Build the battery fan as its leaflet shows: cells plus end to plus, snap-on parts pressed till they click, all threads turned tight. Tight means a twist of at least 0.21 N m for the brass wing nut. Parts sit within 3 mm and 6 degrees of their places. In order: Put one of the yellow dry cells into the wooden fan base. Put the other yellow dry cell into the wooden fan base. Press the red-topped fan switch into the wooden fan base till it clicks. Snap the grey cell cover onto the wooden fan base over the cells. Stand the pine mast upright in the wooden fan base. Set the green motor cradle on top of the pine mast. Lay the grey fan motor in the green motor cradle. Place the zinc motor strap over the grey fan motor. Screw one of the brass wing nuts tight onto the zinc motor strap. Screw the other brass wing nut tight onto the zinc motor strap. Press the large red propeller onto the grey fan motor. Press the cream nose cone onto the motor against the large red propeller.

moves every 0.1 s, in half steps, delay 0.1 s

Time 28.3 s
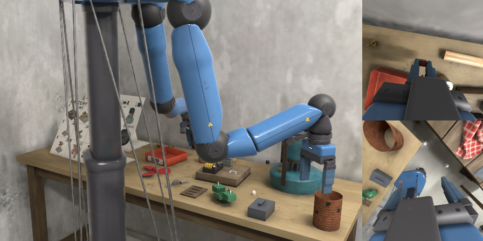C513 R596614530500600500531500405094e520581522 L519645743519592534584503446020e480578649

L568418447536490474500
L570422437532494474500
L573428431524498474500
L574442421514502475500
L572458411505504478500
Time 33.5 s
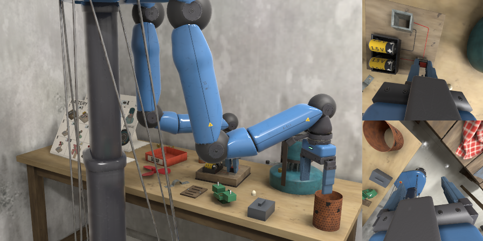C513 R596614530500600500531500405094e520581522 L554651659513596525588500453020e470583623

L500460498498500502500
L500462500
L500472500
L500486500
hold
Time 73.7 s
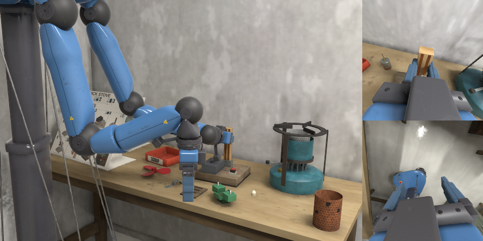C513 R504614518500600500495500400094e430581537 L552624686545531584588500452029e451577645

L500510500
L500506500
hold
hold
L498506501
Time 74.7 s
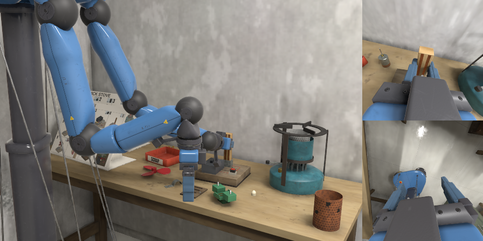C513 R504614518500600500495500400094e430581537 L552630686545530584588500452029e455575645

hold
hold
L500502500
L500500500500500500513
hold
hold
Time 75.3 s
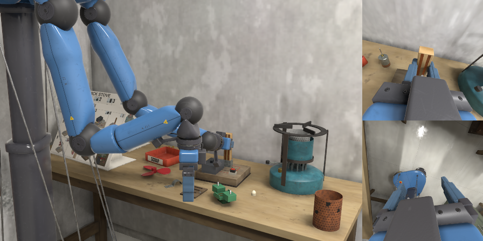C513 R504614518500600500495500400094e430581537 L552630686545530584588500452029e454575645

hold
hold
hold
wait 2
L487490477
L473480452498500501540
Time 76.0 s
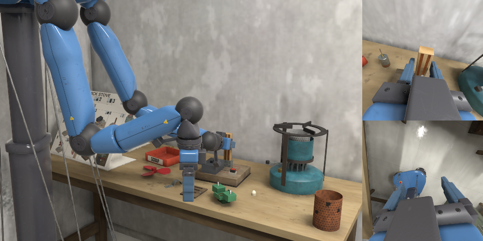C513 R504614518500600500495500400094e430581537 L552629686545530584588500453042e453576645

L470472440495498497540
L476466440491496490540
L495464447473490479540
L512472455453484470528
L516506447441478476500
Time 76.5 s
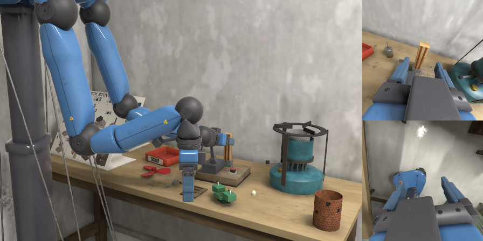C513 R504614518500600500495500400094e430581537 L547621670545539581589482459082e446578642

L511542432433476487500
L506552417432476495500
L502548403431476500500
L501540391432476502500
L498530382433474505500
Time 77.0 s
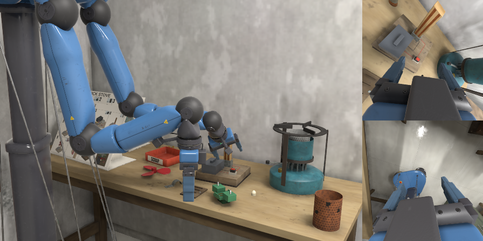C513 R504614518500600500495500400094e430581537 L549632648533579552592460501089e454575639

L493520373433474514500
L485518373435476519500
L469528395449480526500
L456540423465484529500
L463534455478488525500
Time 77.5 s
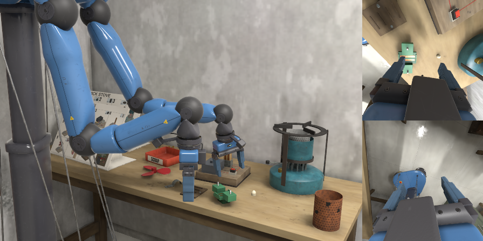C513 R504614518500600500495500400094e430581537 L544639616511599508592487538089e462571635

L475520480488494516500
L488508495496498507500
hold
hold
hold
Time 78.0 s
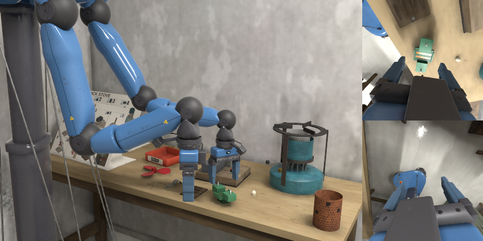C513 R504614518500600500495500400094e430581537 L539643612500600500591500543089e464569635

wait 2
L502526501
L503550503
L502554501
L502548499
L500534500
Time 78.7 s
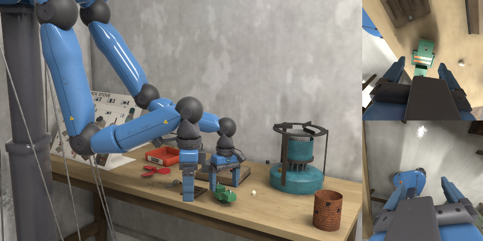C513 R504614518500600500495500400094e430581537 L540653612500600501591500543089e469566634

L500520500
L500508500
hold
hold
L500500500499500498467
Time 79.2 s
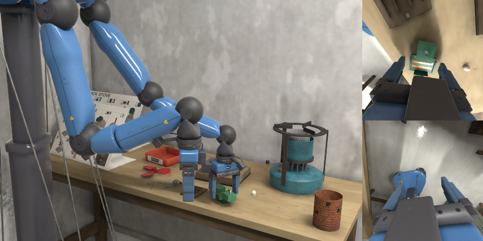C513 R504614518500600500495500400094e430581537 L540657612500600500591500542089e470565633

hold
L500498500
hold
hold
hold
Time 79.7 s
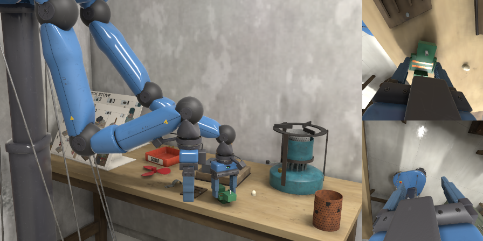C513 R504614518500600500495500400094e430581537 L540657612501600500591499542064e470566633

hold
hold
L501474502
L504446507500506500500
L516436526499524498500
L531436547499544496500
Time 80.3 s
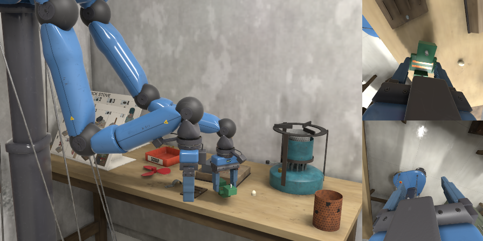C513 R504614518500600500495500400094e430581537 L542648614502600500594498535064e466568636

L538440564501558496500
L543442573503566495500
L544442577503568497500
L540442578504570499500
L536442577504570499500
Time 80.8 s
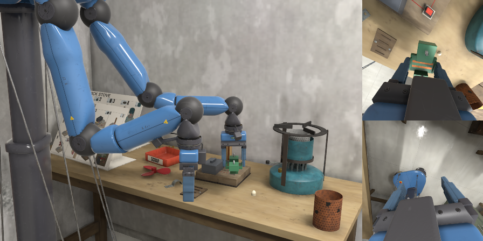C513 R504614518500600500495500400094e430581537 L553631634505600499596495473064e471566643

L531442576504568499500
L529442577504568501500
L527444577505570503500
L524444574504570505500
L520444573504568505500
